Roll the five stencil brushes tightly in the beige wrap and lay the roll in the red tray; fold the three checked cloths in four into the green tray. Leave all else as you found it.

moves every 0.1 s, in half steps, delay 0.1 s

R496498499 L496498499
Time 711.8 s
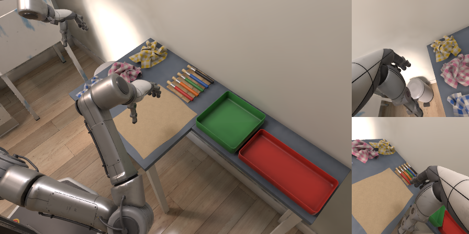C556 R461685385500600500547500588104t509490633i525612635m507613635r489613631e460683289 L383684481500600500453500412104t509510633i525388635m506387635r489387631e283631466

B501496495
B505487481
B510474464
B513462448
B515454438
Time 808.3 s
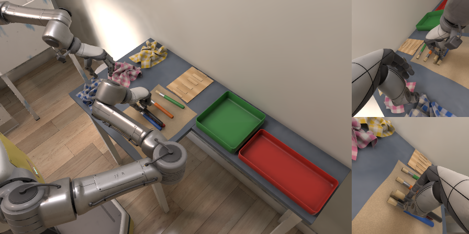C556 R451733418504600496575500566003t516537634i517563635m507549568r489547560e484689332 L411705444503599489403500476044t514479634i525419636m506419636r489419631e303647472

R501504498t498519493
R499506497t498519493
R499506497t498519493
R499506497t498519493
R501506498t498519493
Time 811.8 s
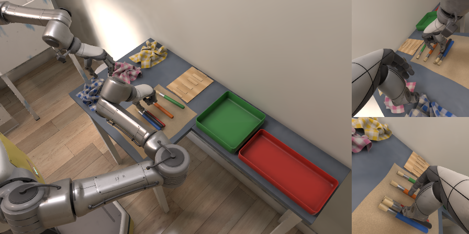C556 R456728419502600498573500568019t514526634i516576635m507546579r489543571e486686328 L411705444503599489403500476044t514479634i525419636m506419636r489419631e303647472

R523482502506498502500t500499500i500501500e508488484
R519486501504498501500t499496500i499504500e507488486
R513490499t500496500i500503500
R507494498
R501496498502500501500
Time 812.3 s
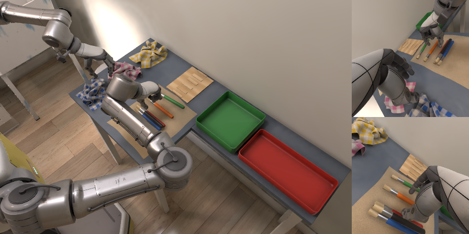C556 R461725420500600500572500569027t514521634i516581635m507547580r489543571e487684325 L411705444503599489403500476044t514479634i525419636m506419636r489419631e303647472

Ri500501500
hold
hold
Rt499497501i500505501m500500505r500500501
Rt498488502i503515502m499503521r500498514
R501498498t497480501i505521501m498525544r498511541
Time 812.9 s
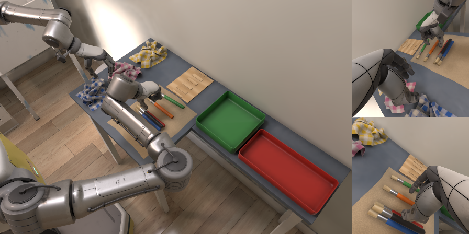C556 R461725420500600501572500569040t512513636i518592637m506547594r489541580e488684325 L411705444503599489403500476044t514479634i525419636m506419636r489419631e303647472

Rt496477499i506525498m499558548r497542557
Rt497481498i506516498m501555532r498568543
Ri504509498m502537510r500559518
Rm501518500r502532501
Rr502511498
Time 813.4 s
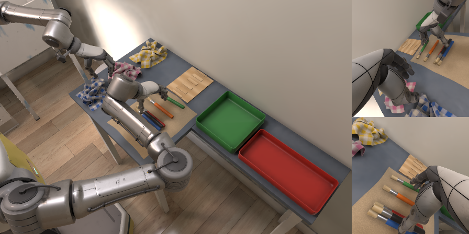C556 R461725420500600501572500569102t509491633i525611635m507607636r488610632e488684325 L411705444503599489403500476044t514479634i525419636m506419636r489419631e303647472

Rt500499500r501503499
R504500501499500504500
R512502507495498507500
R524506515493498514500
R538510525489500524500
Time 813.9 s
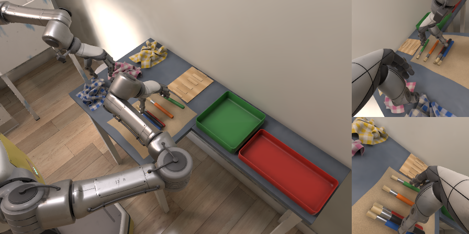C556 R463726422495600497572506570104t509490633i525611635m506613635r489613631e488684325 L411705444503599489403500476044t514479634i525419636m506419636r489419631e303647472

R543514529486500527500
R541512528488498526500
R530512522492498521500
R519512511495500513500
R509514503
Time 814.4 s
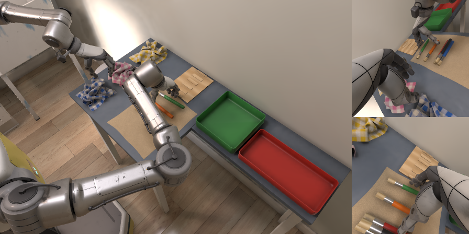C556 R471730428474596487567528568104t509490633i525611635m506613635r489613631e486683328 L411705444503599489403500476044t514479634i525419636m506419636r489419631e303647472

R503514499
R501514498
R499514497
R499512497
R499508497
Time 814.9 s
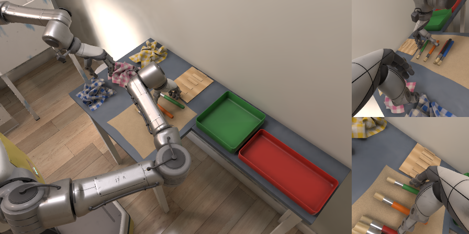C556 R472734428474596487568527568104t509490633i525611635m506613635r489613631e486686328 L411705444503599489403500476044t514479634i525419636m506419636r489419631e303647472

hold
R499500497
hold
hold
R501498498
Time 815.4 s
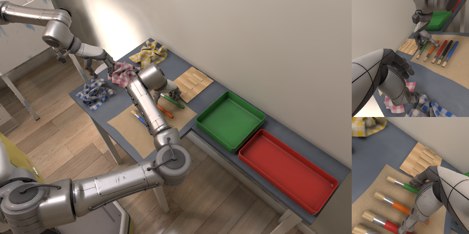C556 R471734428474596487568527568104t509490633i525611635m506613635r489613631e486686328 L411705444503599489403500476044t514479634i525419636m506419636r489419631e303647472

hold
hold
R497498497
R495498496500502500500
R494498493500506500500
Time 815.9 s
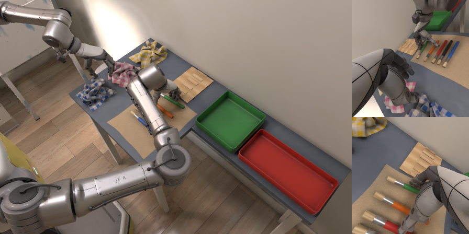C556 R471734428474596488568527568104t509490633i525611635m506613635r489613631e486686328 L411705444503599489403500476044t514479634i525419636m506419636r489419631e303647472

R492500493500508500500
R488500491500508500500e500498500
R485498488
R486496486500502500500
R486498486
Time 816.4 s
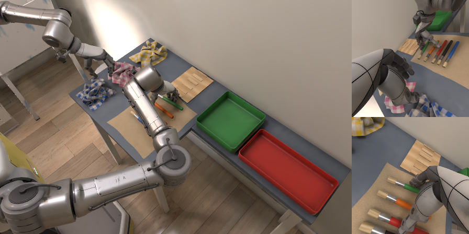C556 R468734426474596489572527564104t509490633i525611635m506613635r489613631e486686327 L411705444503599489403500476044t514479634i525419636m506419636r489419631e303647472

R486498486
R488498485
R488498485
R487498484
R486498486
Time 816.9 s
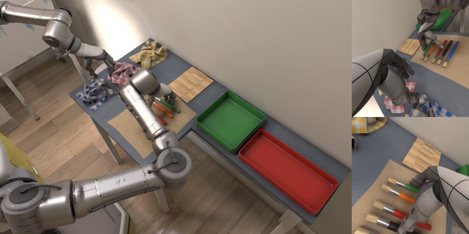C556 R465734423474596489572527564104t509490633i525611635m506613635r489613631e487687325 L411705444503599489403500476044t514479634i525419636m506419636r489419631e303647472

R486498486
R487498484
R487500484
R487500484
R486498486
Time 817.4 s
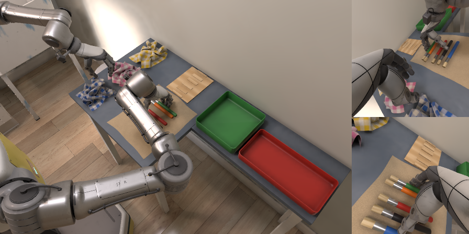C556 R462735419474596489572527564104t509490633i525611635m506613635r489613631e487687324 L411705444503599489403500476044t514479634i525419636m506419636r489419631e303647472

R486498486
R486498486
R490498488
R495498492
R496498494
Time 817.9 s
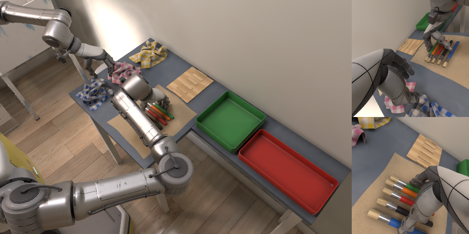C556 R459734417474596489572527564104t509490633i525611635m506613635r489613631e487688322 L411705444503599489403500476044t514479634i525419636m506419636r489419631e303647472

hold
hold
hold
hold
hold
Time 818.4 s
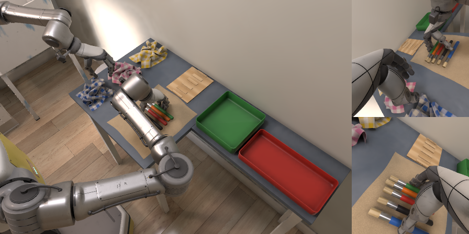C556 R459734417474596489572527564104t509490633i525611635m506613635r489613631e487688322 L411705444503599489403500476044t514479634i525419636m506419636r489419631e303647472

R501492498 L499492497
R501478498e501476503 L499478497e504484501
R499460497e501458503 L501460498e504466501
R499448497e499452502 L499448497e504456501
R499450497e499456502 L499450497e504458501
R501458498e499460502 L499458497e506460502
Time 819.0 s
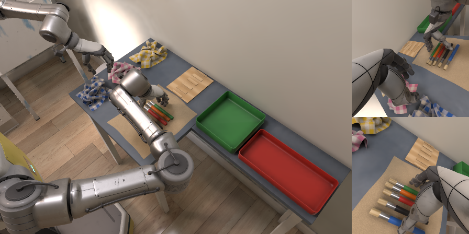C556 R459726417474596489572527564104t509490633i525611635m506613635r489613631e488678322 L411697444503599489403500476044t514479634i525419636m506419636r489419631e303639472

R499476497e497474501 L501474498e506472502
hold
hold
R501498498 L499500497
hold
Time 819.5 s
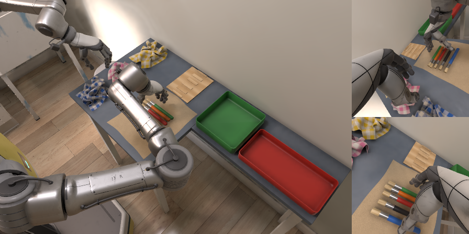C556 R459722417474596489572527564104t509490633i525611635m506613635r489613631e488675322 L411693444503599489403500476044t514479634i525419636m506419636r489419631e303635472

hold
B496500500
B483500500
B468500500
B458500500
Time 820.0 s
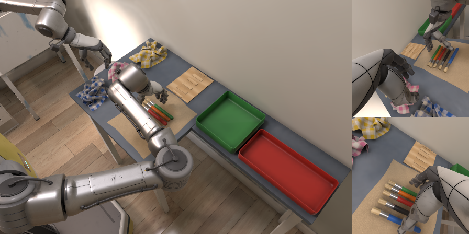C556 R457723415473596488571528564104t509490633i525611635m506613635r489613631e483675318 L409694442502599489403500476044t514479634i525419636m506419636r489419631e299635468

B459500500
B469500500
hold
hold
hold
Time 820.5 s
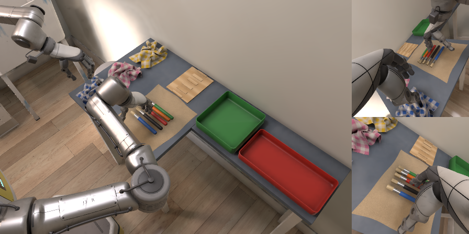C556 R444721403474596489572527564104t509490633i525611635m506613635r489613631e474675309 L397692430503599490403501476044t514479634i525419636m506419636r489419631e290635459

hold
hold
hold
hold
hold
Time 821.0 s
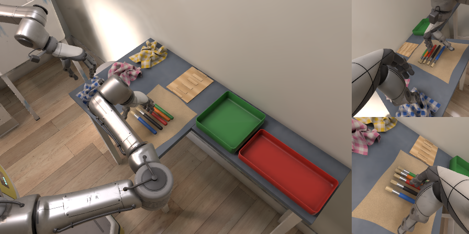C556 R445722403474596489572527564104t509490633i525611635m506613635r489613631e474675309 L397692431503599490403500476044t514479634i525419636m506419636r489419631e290635459

hold
hold
Ri500501499m500499500r500499500 L500498496
R500498496 L503502493500498500500
R501500492503498499500t500503501i500501500m500498501r500498500 L508508490500496500500t500499500i500501500m500501500r500501500
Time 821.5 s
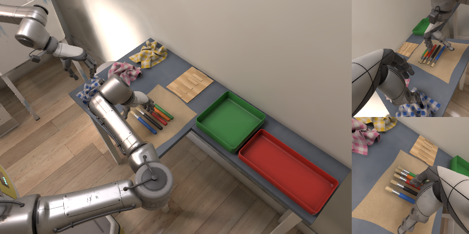C556 R445722404474596489572527564104t509490633i525608636m506612635r489612631e474675309 L398693431503599489403500476044t514479634i525419636m506419636r489419631e291635459

R502500488503496497500m500499500r500498500 L514516484500492500500
R502500484505496498500t500508502i500501500m500497500r500495500 L520522480500488500500t500498500i500502500m500502500r500501500
R503500482505496498500t500502500r500497500 L524528475500486500500t500495499i500503499
R503502480506496496500t501503500i500497500m500495500r500496500 L527530474500486500500t500499500i500502500r500502500
R503502480506494496500m500495500r500497500 L528530472499486497500
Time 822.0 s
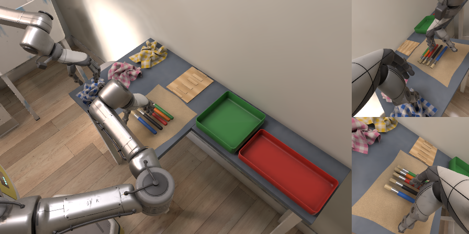C556 R446723400477597492570522568096t510496634i525607636m506608635r489608631e475676304 L403699426504599489406500466038t514476634i525422635m506421636r489420631e300637461

R503500480508494496500t500502499i500499499m500495500r500495500 L527530474499486497500t500501501m500501500
R503500480507496498500t500503499i500498498m500495500r500496500 L527530474500486500500t500497500i500502500m500502500
R501502479505496498500t501503500i501498498m500495500r500495500 L527530474500484500500t501492499i500504499m500503499r500501500
R503502480506494496500t501505500i501497498m500496500r500496500 L527530474500484500500t500498500i500501500m500501500
R503502480506494496500i500505499m500499500 L525532473500486500500t500501500r500501500
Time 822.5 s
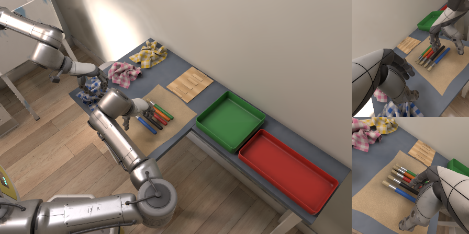C556 R447723396480598496567516572084t510500634i525601636m506600635r489601631e477677297 L411708420506599488411500454031t515472634i525425635m506424635r489422631e313642461

R501500479506496496500t501511501i500501501m500497500r500497500 L525532473500486500500m501500500r500501500
R503500480506496496500t500501500i500497500m500497500r500497500 L524530475499486497500t500501500i500501500m500501500
R501502481506494496500t500503500i500492500m500495500r500495500 L522528476501490498500i500501500m500501500
R501502481505494498500t500502499i500492499m500495500r500494500 L517526478500492500500
R503500482505496498500i500497500m500495500r500495500 L513524481
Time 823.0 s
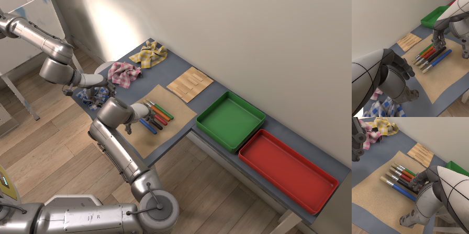C556 R448724392484599500565510576074t511506634i525597636m506596635r489596631e477679289 L417715414508599489416500445034t514474634i525425636m506424635r489423631e325648459

R503500480506496496500t501504500i500496500m500495500r500495500 L512522485r500501500
R503502480506494496500t501505500i500495500m500495500r500496500 L512522485
R501502481508494496500t501505500m500495500r500496500 L510522485
R501502481507496498500t501505500i500496500m500495500r500496500 L510522485
R503500482506496496500t501504500i500495500m500495500r500496500 L510522485t500499500m500501500
